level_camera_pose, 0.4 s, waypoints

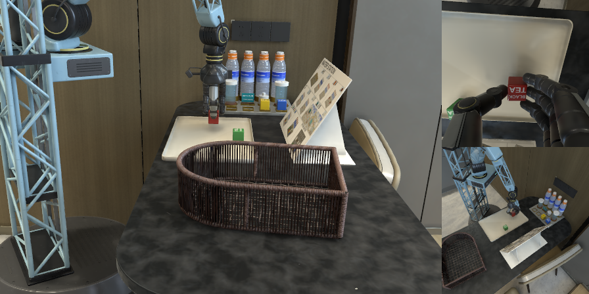R -15 449 1690, 1 100 0, 1 0 100, 33, tips 0 -26 175, 30 23 176, 0 31 179, -30 22 177. Base. Camera 523, 1 33 94, 100 -2 0
R496612672501600500501500600033t500500500i500500500m500500500r500500500 B500500500

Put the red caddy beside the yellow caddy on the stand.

R505604689504600498464503593019t500507498m500490497
